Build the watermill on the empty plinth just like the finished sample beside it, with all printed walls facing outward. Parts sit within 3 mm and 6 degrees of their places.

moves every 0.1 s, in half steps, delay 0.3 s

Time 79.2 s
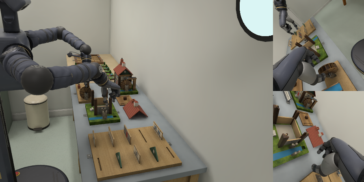C523 R481626501508600498568496573021t515522624i515573625m507544574r490540566l479539559e426565413 L430631581500600500470500595022t516479625i515427626m506457574r490460566l479461559e370566659

R561536431506552501500
R545534448504540499500
R529532465502528498500
R515528485502514500500
R505520497
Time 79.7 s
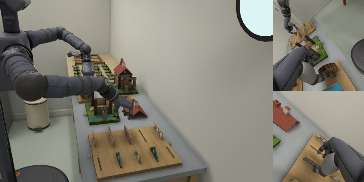C523 R498636481506600501596494529021t515522624i515573625m507544574r490540566l479539559e424568412 L430631581500600500470500595022t516479625i515427626m506457574r490460566l479461559e370566659

R500510500
hold
R498500502
hold
R500502500t501504500i500496500
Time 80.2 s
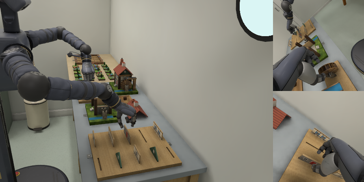C523 R500641479505600502597494523021t515522624i515573625m507544574r490540566l479539559e425569412 L430631581500600500470500595022t516479625i515427626m506457574r490460566l479461559e370566659

R500514500t501505500i500495500
R500528502t500505500i500495500
R500530502t500504500i500495500
R500522500t500504500i500495500
R500512500t500504500i500495500
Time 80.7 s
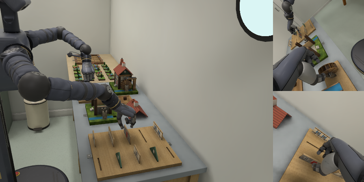C523 R500644479505600502597494523015t515526624i515568626m507544574r490540566l479539559e426569413 L430631581500600500470500595022t516479625i515427626m506457574r490460566l479461559e370566659

Rt500504500i500494500
Rt500504500i501494500
Rt500504500i501494500
Rt500504500i501494500
Rt500504500i501494500
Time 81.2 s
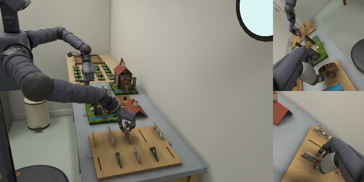C523 R500647479505600502597494523005t515532624i516560626m507544574r490540566l479539559e427570414 L430631581500600500470500595022t516479625i515427626m506457574r490460566l479461559e370566659

Rt500504500i501494500
Rt499504500
Rt500501500i500497499
Rt500504498i500494498m500500498r500500499l500500499
Ri500495498m500500497r500500497l500500497
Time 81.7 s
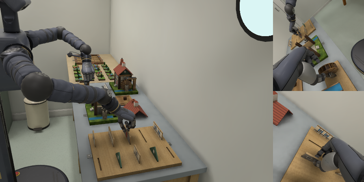C523 R500647479505600502597494523000t515536625i517554626m507544574r490540566l479539559e427570414 L430631581500600500470500595022t516479625i515427626m506457574r490460566l479461559e370566659

R500498498t501506498i501494498
R500490500m500500497r500500497
R500482500m500500497r500501498l500501498
R498472500
R498462502
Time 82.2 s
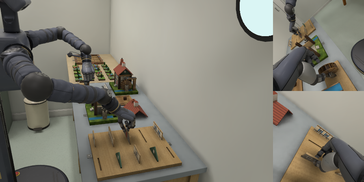C523 R500646479505600502597494523000t515536624i517552626m507544571r490540563l479539557e427570414 L430631581500600500470500595022t516479625i515427626m506457574r490460566l479461559e370566659

R489452516
R473448533
R458444555
R445442572
R434440585
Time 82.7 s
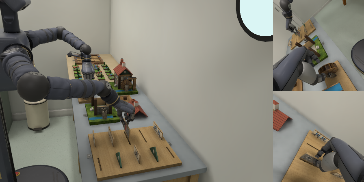C523 R497635483506600502597494523000t515536624i517552626m507544569r490541561l478540555e424569412 L430631581500600500470500595022t516479625i515427626m506457574r490460566l479461559e370566659

R431442590e542468533
R428446592e553460550
R428448592e559458563
R428454592e561452573
R428462592e561448590
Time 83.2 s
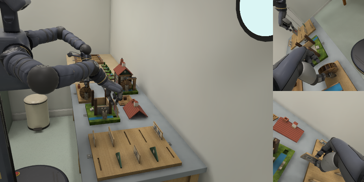C523 R479619505506600502597494523000t515536624i517552626m507544569r490541561l478540555e434562420 L430631581500600500470500595022t516479625i515427626m506457574r490460566l479461559e370566659

R428472592e560454606
R430482592e554456615
R434498585
R442510574500500500500
R456520554
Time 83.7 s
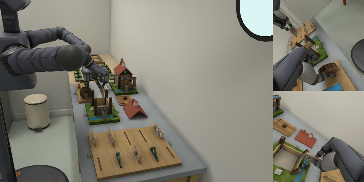C523 R459610531506600502597494523000t515536624i517552626m507544569r490541561l478540555e450549446 L430631581500600500470500595022t516479625i515427626m506457574r490460566l479461559e370566659

R472524535
R486524518
R495520505
R500512498
R500504498
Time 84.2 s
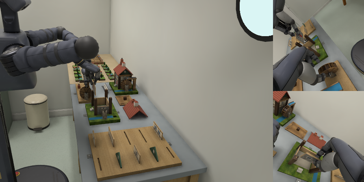C523 R449615544506600501597494523000t515536624i517552626m507544569r490541561l478540555e457548468 L430631581500600500470500595022t516479625i515427626m506457574r490460566l479461559e370566659

hold
hold
R501500504496502501500 L500514500t500496500i500506500
R503502507492502500500e502490523 L498528502t500495500i500507500
R503504507 L498530502t500495500i500507500
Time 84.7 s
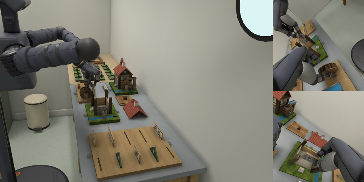C523 R449617544506600502597494523000t515536624i517552626m507544569r490541561l478540555e457550468 L430631581500600500470500595022t516479625i515427626m506457574r490460566l479461559e370566659

R500508502 L500522502t499495500i500508500
R498510498 L500512498t499495500i500507500
R500508498 Lt499495500i500508500
R500508500 Lt500495500i500502499
R500508500 Lt501495499i501507498
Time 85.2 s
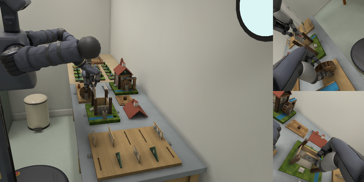C523 R449618545506600498597495522000t515536624i517552626m507544569r490541561l478540555e457549471 L430637581500600500470500595011t515472625i515437626m506457574r490460566l479461559e370569659

R500506500 Lt501494498m500500497r500500498l500500498
R500506500 Li501508498r500500497
Lt500496498m500500497l501500497
Li501507498m500500497r500499498l501499498
hold
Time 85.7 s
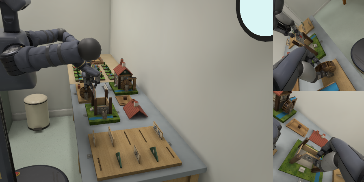C523 R449620545506600498597495522000t515536624i517552626m507544569r490541561l478540555e458551471 L430637581500600500470500595009t515471625i515438626m506456572r490460564l478461558e370569659

hold
R500510500498500500500 Li501505498m500500499r499500498l500500499
R500524500
R500536500e504514513 L500500502
R500546500
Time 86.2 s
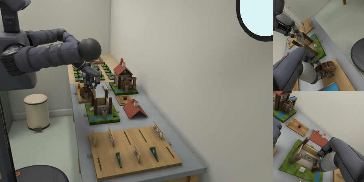C523 R449621545506600497597495522000t515536624i517552626m507544569r490541561l478540555e458551472 L430637581500600500470500595010t515473624i515439626m507456569r490459562l479460556e370569659

R500552502
R498556500
R498554500
R500548500
R500536500e502520511
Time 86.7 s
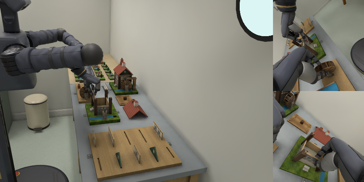C523 R449634545506600497597495522000t515536624i517552626m507544569r490541561l478540555e460559475 L429637581500600500470500595010t515472624i516439625m507456569r490459560l479460555e370569659

R498524500
R498516500
R500510500
R500504500
hold
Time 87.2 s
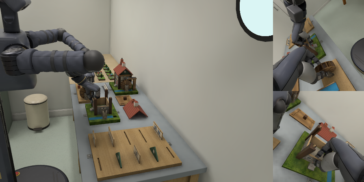C523 R449644545506600497597495522000t515536624i517552626m507544569r490541561l478540555e461564478 L429637581500600500470500595010t515472624i516439625m507456569r490459560l479460555e370570659

R500500500
hold
Rt501504499i501496499m500500499r500500499
Rt500501500i500499500m500500499r500500499
R500498500t500499500i500501500m500500501r500500501
R500496500t500498500i500502500m500500501r500500501
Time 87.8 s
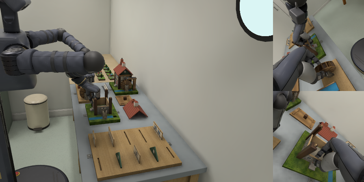C523 R449644545506600497597495522000t515536624i517552626m507544569r490541561l478540555e461565478 L430637581500600500470500595010t515472624i516439625m507456569r490459560l479460555e370570659

R500494500t500497500i500503500
R500484500t500496500i499508501
R498470500t500493500i497517500m500500502r500500502l500500502
R498456500t500494500m500500503 L498490500
R500448498t500499500i499508499m500500504e494462489 L498480500
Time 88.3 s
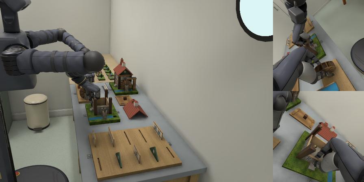C523 R449643545506600497597495522000t515533625i517552626m507544569r490541562l478540555e460564477 L430637581500600500470500595010t515472624i516439625m507456569r490459560l479460555e370570659

R509444484i500500499r500500502l500500502e490458469 L500466500
R522444464e487462434 L500452500
R537446440m499500501r500500502e475466401 L500440498
R547452420502500500500l500499501e462480374 L501436494
R553462407l501499501e447496357 L510432482t501495499i500505499m500500499r500499500
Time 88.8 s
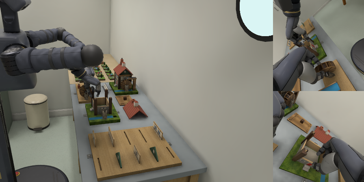C523 R450630542506600497597495522010t515529625i515565626m507544573r490541564l478540558e458555468 L429632581500600500470500595010t515472624i516439625m507456569r490459560l479460555e369566659

R557472401e434510360 L522430464
R559486400e426524371 L537434440
R561494400500500498500e420536382 L551438420
R561502398502500498500e414544399 L557450408
R561508398 L561460400
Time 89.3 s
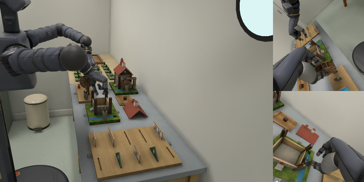C523 R464619519506600498597495522009t515529625i515564626m506544574r490541566l479539559e443555432 L433613576500600500470500595010t515472624i515439626m507456568r490459561l479460555e376557655

R559512400 L561470400e581476414
R559518400500500500500 L563482400e573482411
R559522400 L563496400e568492406
R559526402 L561506402e560504406
R559528402502500500500 L557520409e551516410
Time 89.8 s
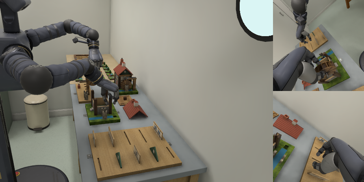C523 R482621491506600500597494522009t515529625i515564626m506544574r490541566l479539559e421567410 L449602549499600500470500595010t515472624i515439626m507456568r490459561l479460555e398550633

R559530400 L551534420e544526415
R559530400 L539550440e531540439
R558530404 L526562462e524560460
R555530411500498498500 L513564484e516570483
R548530422 L504558499e506560499
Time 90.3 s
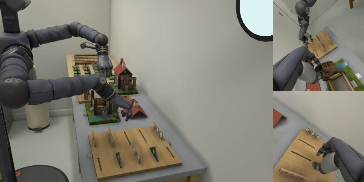C523 R498629463505600501597495522009t515529625i515564626m506544574r490541566l479539559e411573405 L465607524499600500470500595010t515472624i515439626m507456568r490459561l479460555e412555609

R535528440 L500542502e501542504
R522526460 L498526502e502528502
R510522482
R503520496
L500500502
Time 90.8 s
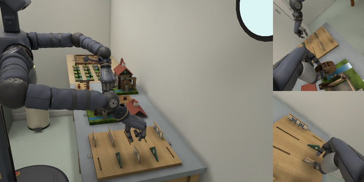C523 R511637442505600502597494523009t515529625i515564626m506544574r490541566l479539559e413572406 L467621521500600500470500595010t515472624i515439626m507456568r490459561l479460555e414569607

R500502502
hold
hold
R498514500t500505500i501495500 L498506498
R498528500502500500500 L499514496
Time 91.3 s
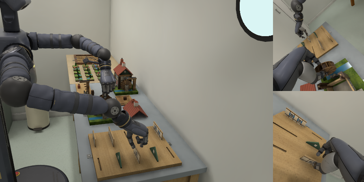C523 R512641440506600501597494523009t515529625i515564626m506544574r490541566l479539559e414571406 L467622521500600500470500595010t515472624i515439626m507456568r490459561l479460555e414570607

R500528500t500505500i501494500 L500520498
R502522500t500505500i500494500 L500524500
R500514502t500505500i500495500 L500530500
Rt500505500i500494500 L500534500e498540498
Rt500505500i501495500 L500528500
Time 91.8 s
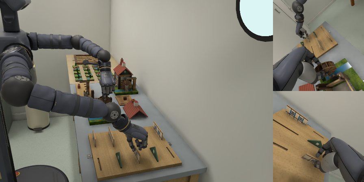C523 R512646440506600502597494523001t515534625i516558626m506544574r490541566l479539559e416571407 L467626520500600500470500595010t515472624i515439626m507456568r490459561l479460555e414572607

Rt500503499i501496499 L500518502
Rt501504498i501494498m500500498r500500498l500500498 L500508502
Ri501495498m501500497r500500497
Rl500500497
Rm500500497r500500497
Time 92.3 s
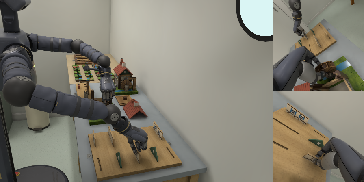C523 R512647441506600502597494523000t515538625i516555626m506544574r490541566l479539559e416571407 L467633520500600500470500595010t515472624i515439626m507456568r490459561l479460555e414578606

hold
L500502500500502500500
Rm500500498r499501499l500501499 L500506500
L500506500
L500506500
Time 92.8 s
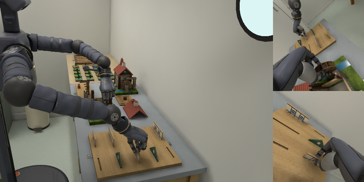C523 R512647441506600502597494523000t515538624i517554626m506544570r490540562l479539556e416571407 L467633521500600500470500595010t515472624i515439626m507456568r490459561l479460555e414579606

L500506500
L500508500
L500508500
L498506502
L498504502
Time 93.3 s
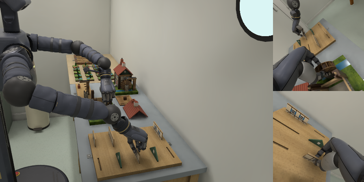C523 R512647441506600502597494523000t515538624i517554626m506544568r490541561l478540555e416571407 L467635520500600500471500596010t515472624i515439626m507456568r490459561l479460555e414580606

hold
L500500500
hold
hold
hold
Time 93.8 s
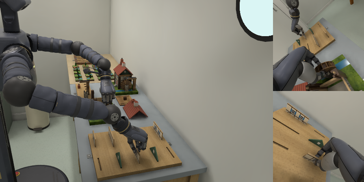C523 R512647441506600502597494523000t515538624i517554626m506544568r490541561l478540555e416571407 L467636521500600500471500596010t515472624i515439626m507456568r490459561l479460555e414581606

hold
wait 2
R500490500 Lt500497500i500503500
R500480500 Lt500499500i500501500
R498472500 L500498500t500502500i500498500
R497468504 L500496500t500503500i500497500
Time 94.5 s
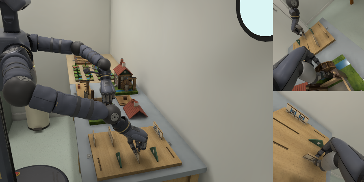C523 R512646441506600502597494523000t515538624i517554626m506544568r490541561l478540555e416571407 L467636520500600500471500596010t515472624i515439626m507456568r490459561l479460555e414581606

R490462518500492500500 L498486500t500504500i499496500
R480456539500480500500 L498478500t500505500i499492500m500500502r500500501l500500501
R467452565500468500500 L500472502t500502500i500493499r500501503l500500502
R454450587500456500500 L497468505m500500502l500501503
R447450600500450500500 L490468520t500499500m500500502r500501503
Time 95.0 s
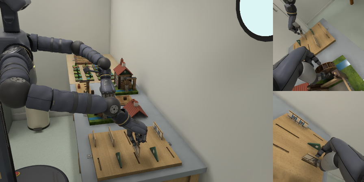C523 R510637445506600503595494530000t515538624i517554626m506544568r490541561l478540555e412572405 L467634520500600500471500596017t515477624i515434626m507456568r490459561l479460555e414579606

R444450607500446500500 L480470539m500500502r500500502l500500502
R441450611500444502500 L465474564m500500502r500500502l501500502e476480571
R441450612500444502500 L452476584i500501500m500500502e461480592
R443454613500444500500 L442480596m500500502r500500501e449486600
R443458611500444500500 L434482603e439490600
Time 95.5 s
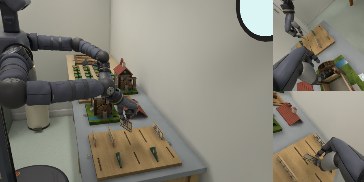C523 R495623471504600504571494570000t515538624i517554626m506544568r490541561l478540555e413571406 L463625529500600500471500596019t515477624i515429625m507456572r490460565l478461559e411574616

R443462609502446502500 L432486605m500500502e426488601
R441470609502446502500 L432490605
R441476609500444500500 L436492605
R443484609500446500500e568462559 L442494607
R449494602502450500500e565464564 L447502612
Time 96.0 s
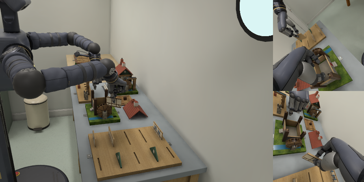C523 R479612502501600505526494596000t515538624i517554626m506544568r490541561l478540555e426565413 L445621556501600500470501596019t515477624i515430625m507457574r490460566l479461560e392572643

R454506589502456500500 L455506613
R465518564500468502500 L466512607
R477526542500478500500 L479516596e429506530
R490526520502488500500 L490522571
R497520504 L496526548502498500500
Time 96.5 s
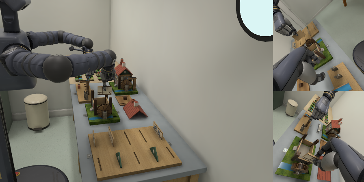C523 R465612528499600505482495598000t515538624i517554626m506544568r490541561l478540555e442558430 L431621586501600500471501596019t515477624i515430625m507457575r490460566l479461560e366574661

R500510498 L499526524
R500504498 L499522506
L500512500
hold
hold
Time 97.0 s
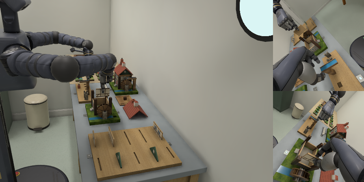C523 R464617530498600506477494597000t515538624i517554626m506544568r490541561l478540555e444559432 L430628598500600500470500595019t515477624i515430625m507457575r490460566l479461560e358576663

hold
R500504500500502498500 L498514498t500495500i500504500
R500510500501504496500 L498528498
R500512502 L498530500t500495500i500504500
R500510500 L500522500t500496500i500504500
R500508500 L500512500t500496500i500504500
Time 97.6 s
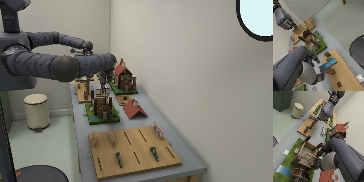C523 R464617530500600506478494597000t515538624i517554626m506544568r490541561l478540555e444559432 L430631598500600500470500595016t515475624i515432625m507457575r490460566l479461560e358578663

R500508500 Lt500496500i500504500
R500508500 Lt500496500i500504500
R500506500 Lt500496500i500505500
Lt500498499i500502499m499500499
Lt500496499i500504499m500500497r500500498l500500498
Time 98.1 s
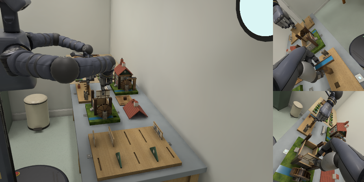C523 R464620530500600506479494598000t515538624i517554626m506544568r490541561l478540555e444560432 L430635598500600500470500595007t515469624i515437625m507457575r490460566l479461560e358579663

Lt500494498i501505498r500500497
Lm500500497l500500497
R498502500 Li501505499m500500497r500500497
R498512500
R498522500498498500500 Lm500500497r500499498l500499498
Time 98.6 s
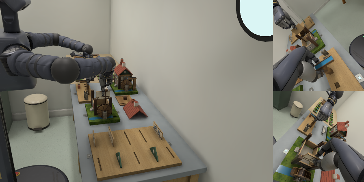C523 R464621530500600506479494598000t515538624i517554626m506544568r490541561l478540555e444560432 L430634598500600500470500595005t515468624i516439625m507456572r490460563l479461558e358579663

R500534500e507506507
R500542500e507508507
R500534500e504508503
R500524500e502508500
R500516500e503504505
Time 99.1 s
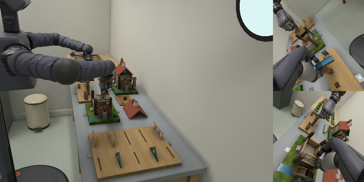C523 R464628530500600505478495597000t515538624i517554626m506544568r490541561l478540555e445562433 L430634598500600500470500595005t515467624i516438626m507456568r490459561l478460555e358579663

R500510500
hold
hold
hold
Rt501502499i500498499 L500492500
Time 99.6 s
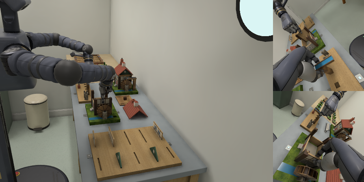C523 R464632530500600505478495597000t515538624i517554626m506544568r490541561l478540555e446563434 L430634598500600500470500595005t515467624i516438626m507456568r490459561l478460555e358579663

R500498500t500501500i500499500 L500480500
Rt500498500i500502500 L500464500
R500494500t500497500i500503500 L500450498500500502500
R498486500t500496500i500504500 L511432484e517470497
R498478500t500493500i499509500m500500502r500500501l500500501 L526420462e541462488
R500476498t500495500i499507500r500500502l500500502 L543420437e568464475
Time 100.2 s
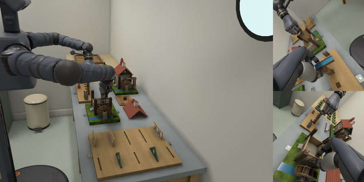C523 R464632530500600505478495597000t515536624i517555626m506544568r490541561l478540555e446563434 L430629598500600500470500595005t515467624i516438626m507456568r490459561l478460555e359576663

R501476496500502502500m500500502e496496497 L559424420e588464461
R506482483502514502500m500500502r500500502l500500502 L568430408t501495499e599462444
R511490464502526500500m500500502r500500502 L571438400e599460432
R517498438500544500500m500500502r500500502 L572446396e593464425
R520502420500558500500m500500502 L572454396e589470414
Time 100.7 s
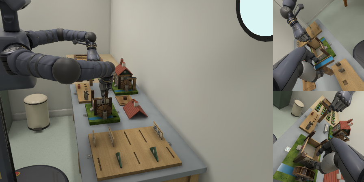C523 R464626530500600505480495598008t515530624i516563626m506544570r490541563l478540557e444561431 L441608583499600500470500595005t515467624i516438626m507456568r490459561l478460555e378566654

R523510409500568500500m500500502r500499501l501499501 L572466396e580476408
R526514403500572500500m500500502r500499501 L572478398e570482404
R528518402500574500500 L574492399e564490397
R528522402500576500500 L573506400e559502388
R530524400500576500500l500500501 L567526410e548512391
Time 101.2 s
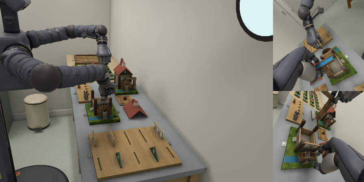C523 R470627510502600505531494595009t515530624i516564626m506544573r490541565l478540559e425566413 L461595554499600500470500595005t515468624i516438626m507456568r490459561l478460555e403558629

R530524402500574500500 L559544420
R526526409500570500500 L546566442499500496500
R522526421498562500500 L532584464
R516526440498546502500 L517592485
R512524462498530500500e496500499 L505592497e501544496
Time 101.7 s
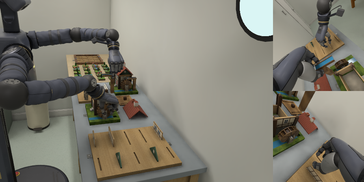C523 R478633482505600504585494552009t515530624i516564626m506544574r490540566l478539560e407575403 L479601529499600500470499595005t515468624i516438626m507456568r490459561l478460555e415562601

R506524481498516500500e506494501 L500580502
R501520494e508492502 L500562502
R500512500 L500542502
L500524502
L500510502
